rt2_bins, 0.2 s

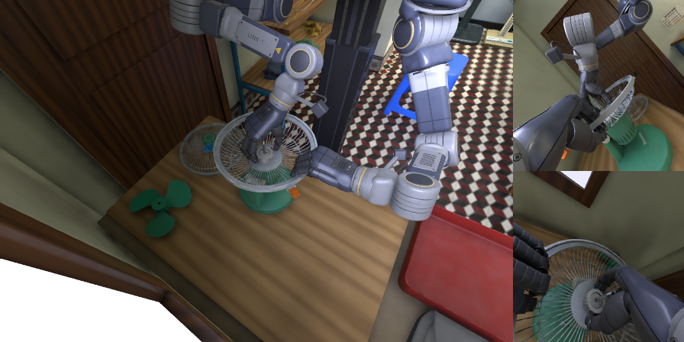R 465 1 197, 0 0 -100, 88 -47 0, 52, tips 15 13 125, 24 79 126, 6 80 126, -10 40 64, -21 40 58. L 466 114 200, 4 -63 -78, 4 78 -62, 0, tips 16 -37 124, 21 -49 124, 5 -50 124, -13 -52 123, -27 -64 109. Base. Camera 788 240 686, -44 -38 -82, -56 82 -8

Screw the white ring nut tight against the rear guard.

0 128 128 128 128 128 205 119 128 128 128 128 128 128 128 127 128 128 128 128 128 128 129 128 128 128 128 128 128 255 128 128 128 128 128 128 128 128 127 128 128 128 128 128 128 128 128 128
